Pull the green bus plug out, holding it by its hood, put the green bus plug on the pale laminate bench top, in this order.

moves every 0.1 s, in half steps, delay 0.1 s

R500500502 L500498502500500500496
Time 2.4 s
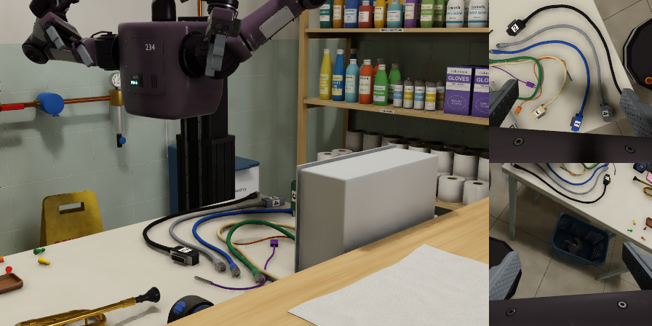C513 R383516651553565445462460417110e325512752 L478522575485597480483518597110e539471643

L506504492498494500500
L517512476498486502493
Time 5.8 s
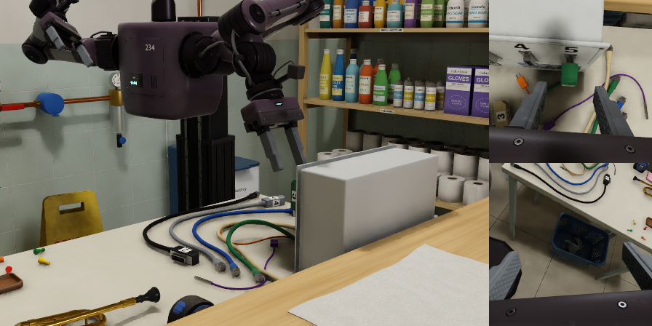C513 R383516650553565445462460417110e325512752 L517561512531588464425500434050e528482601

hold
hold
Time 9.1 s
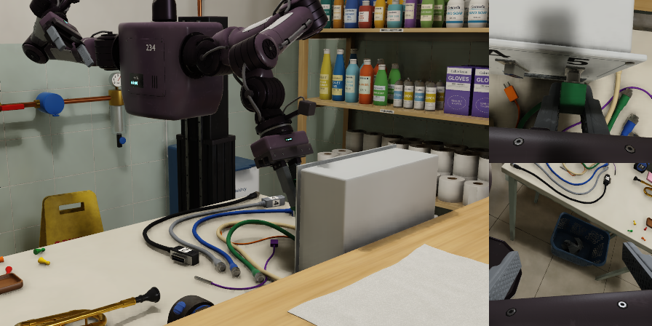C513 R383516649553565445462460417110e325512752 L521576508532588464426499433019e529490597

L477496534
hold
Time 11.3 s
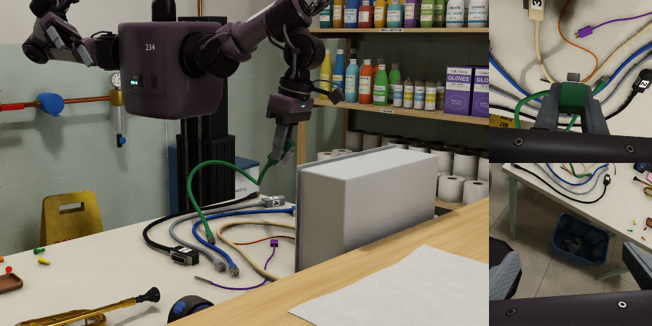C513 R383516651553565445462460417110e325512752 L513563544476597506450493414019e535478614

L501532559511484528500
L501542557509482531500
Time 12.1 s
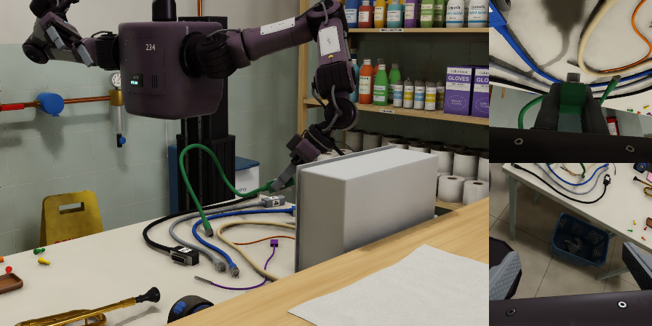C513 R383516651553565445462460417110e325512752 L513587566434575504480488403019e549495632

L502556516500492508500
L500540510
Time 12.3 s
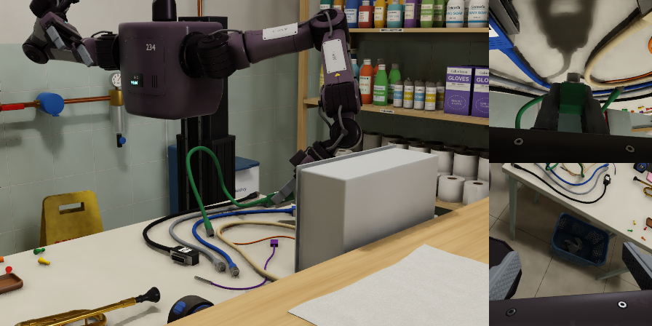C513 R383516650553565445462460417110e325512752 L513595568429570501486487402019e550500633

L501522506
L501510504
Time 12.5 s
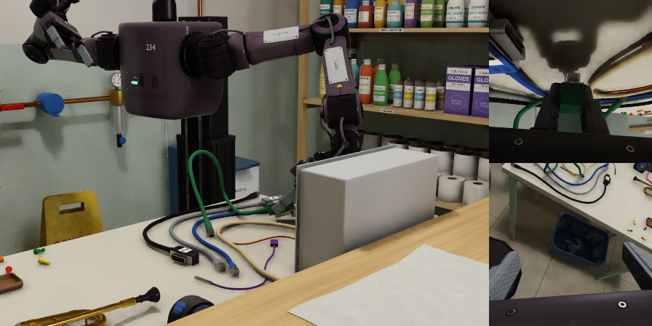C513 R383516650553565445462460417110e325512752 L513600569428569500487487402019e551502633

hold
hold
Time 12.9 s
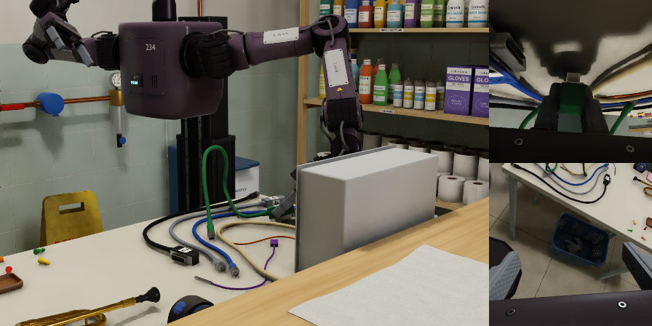C513 R383516650553565445462460417110e325512752 L513601569428569500487487402019e551503632

hold
hold
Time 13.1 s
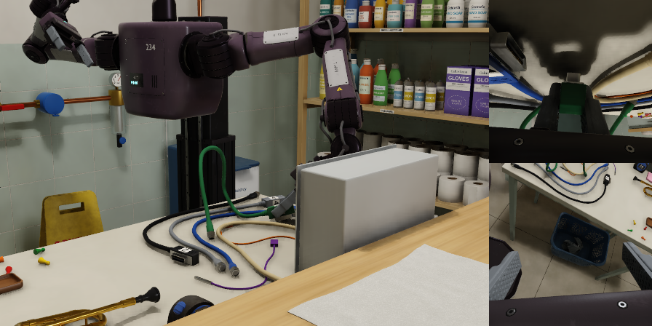C513 R383516650553565445462460417110e325512752 L513601569428569500487487402019e551502632

hold
hold
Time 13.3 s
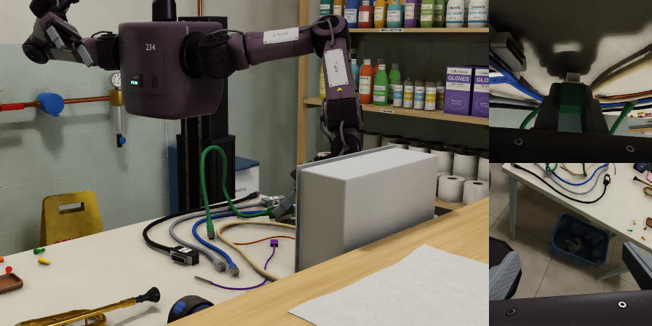C513 R383516650553565445462460417110e325512752 L513601569428569500487487402019e551502632

L498498502500500500521
hold
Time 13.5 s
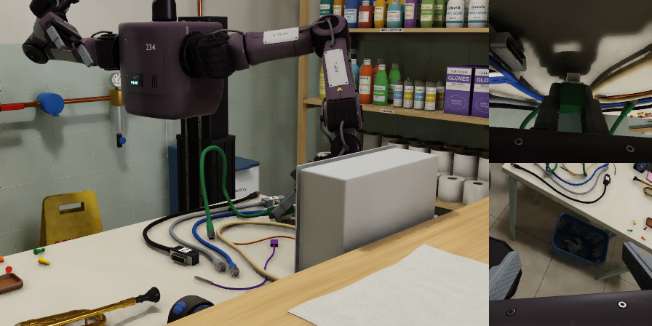C513 R383516650553565445462460417110e325512752 L513601569428569500487487402019e551502632

hold
hold
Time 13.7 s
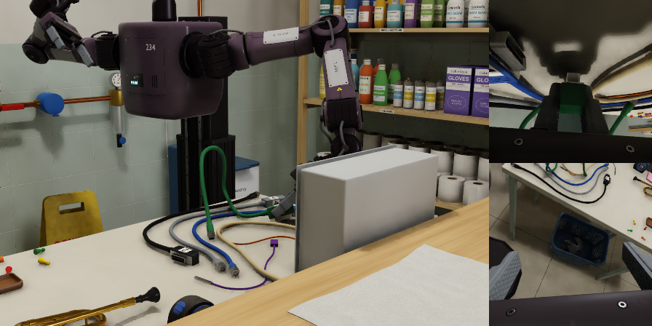C513 R383516650553565445462460417110e325512752 L513601569428569500487487402025e551503632

hold
hold
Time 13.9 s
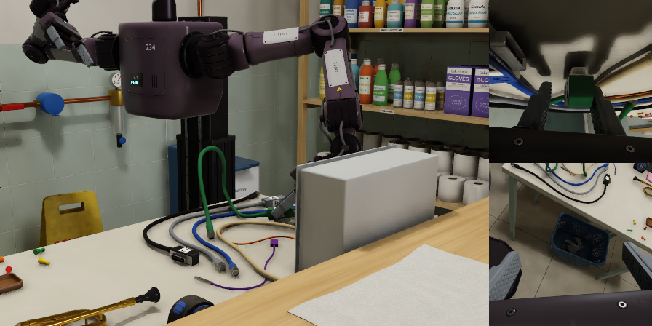C513 R383516650553565445462460417110e325512752 L513601569428569500487487402040e551503632

L505494503498500498507
L513482503
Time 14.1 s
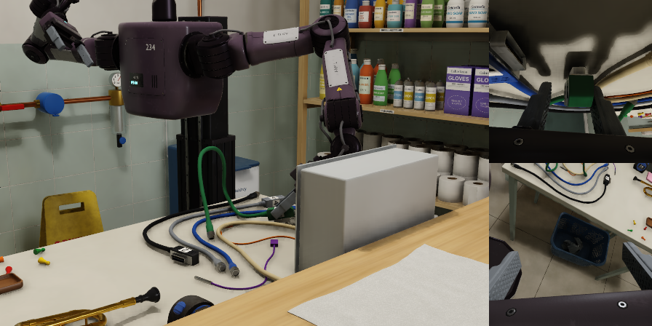C513 R383516650553565445462460417110e325512752 L513601569428569500487487402046e551503632

L521470501501500496507
L527464502501500487500
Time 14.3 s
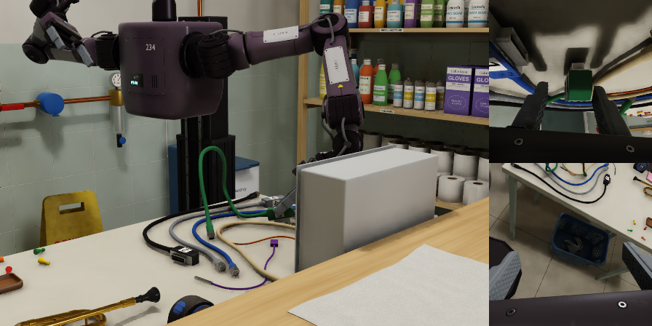C513 R383516650553565445462460417110e325512752 L515599569429570500487486402053e551501633

L533454503499500480507
L536444504500500475500
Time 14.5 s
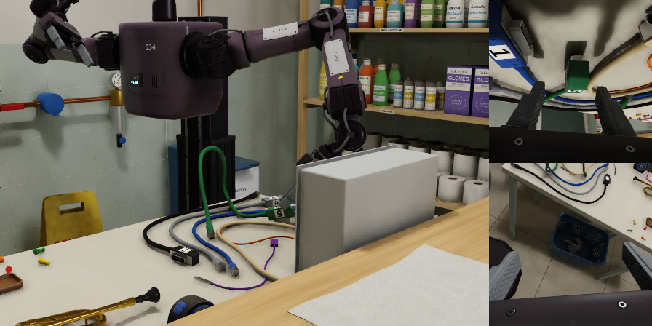C513 R383516650553565445462460417110e325512752 L518594569433574500486488402060e550498634

L535438502500500473507
L533434501500500473500e486456522
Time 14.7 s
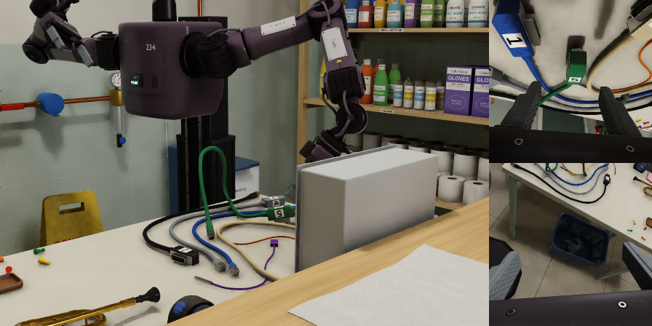C513 R383516650553565445462460417110e325512752 L522588569441581500485489402067e549492636

L529440502499500478507e486462518
L523450503500500482500
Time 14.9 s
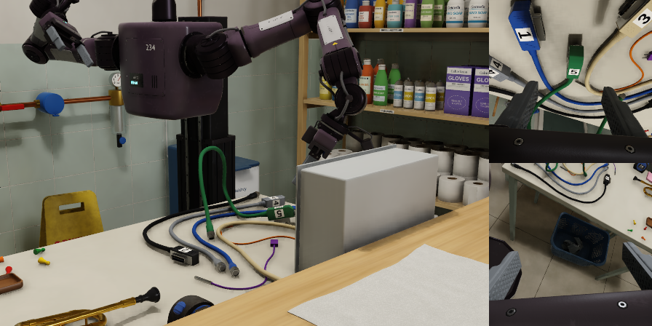C513 R383516651553565445462460417110e325512752 L526581569449586500485490402074e547487639

L513464503501500487500
L504484501
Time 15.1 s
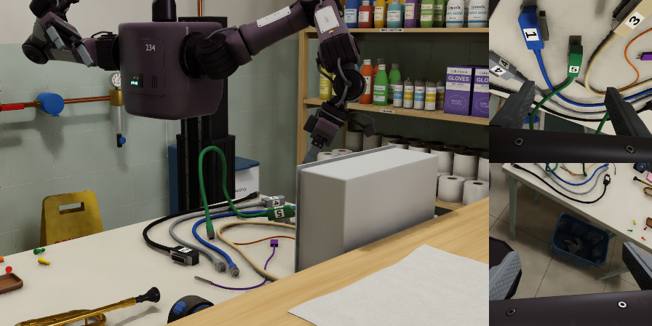C513 R383516651553565445462460417110e325512751 L528576569455589500484492402075e546483640

hold
hold
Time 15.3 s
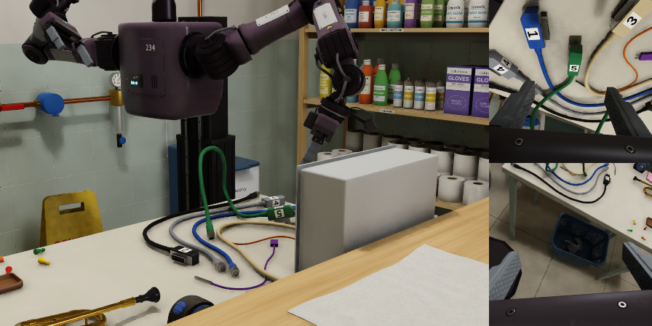C513 R383516651553565445462460417110e324512751 L528575569456590500484492402075e545481640

hold
hold
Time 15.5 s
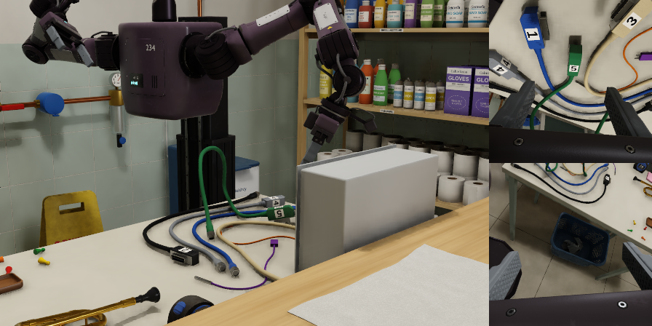C513 R383516650553565445462460417110e325512751 L528575569456590500484492402075e545481640

hold
hold
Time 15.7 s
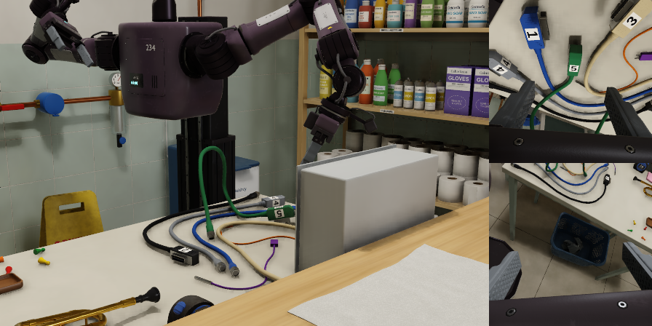C513 R383516650553565445462460417110e325512751 L528575569456590500484492402075e545481640

hold
hold
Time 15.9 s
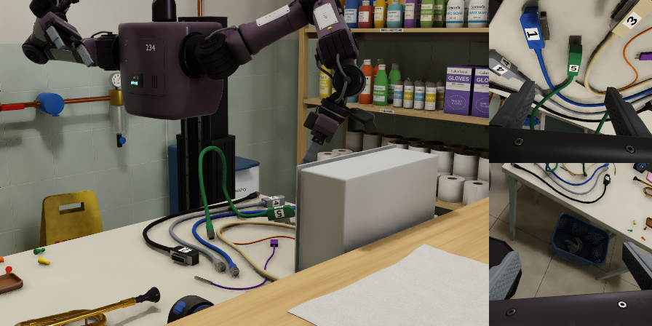C513 R383516650553565445462460417110e325512751 L528575569456590500484492402075e545481640

hold
hold
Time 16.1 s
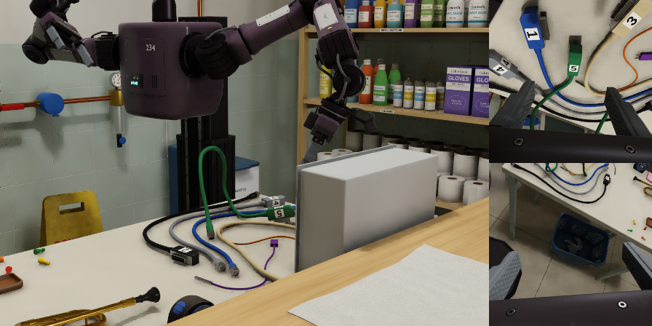C513 R383516650553565445462460417110e325512751 L528575569456590500484492402075e545481640

done
